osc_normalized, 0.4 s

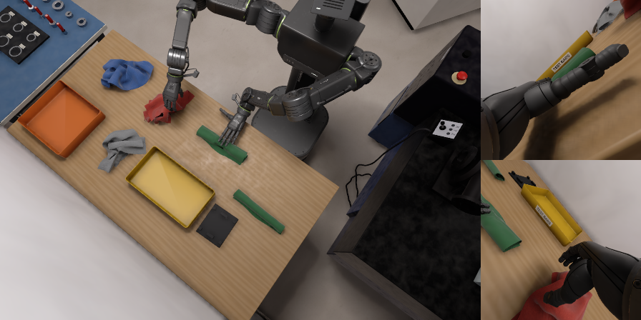R 517 -381 933, 0 0 -100, 99 17 0, 59, tips 13 4 104, 18 74 105, 4 75 106, -10 75 102, -23 76 91. L 475 -145 797, 41 1 -91, -91 0 -41, 81, tips 103 -3 28, 23 -123 78, 4 -130 84, -15 -124 79, -34 -103 72. Base. Camera 874 176 2095, -24 -16 -96, -55 84 0

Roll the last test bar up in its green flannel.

[0.000, 0.000, 0.000, 0.000, 0.000, 0.000, -0.47, 0.000, 0.000, 0.000, 0.000, 0.000, 0.000, 0.000, 0.000, 0.000, 0.000, 0.000, 0.000, 0.000, 0.000, 0.000, 0.063, 0.001, -0.006, 0.000, 0.000, 0.000, -1.00, 0.000, 0.000, 0.000, 0.000, 0.000, 0.000, 0.000, 0.000, 0.000, 0.000, 0.000, 0.000, 0.000, 0.000, 0.000, 0.000, 0.000, 0.000]
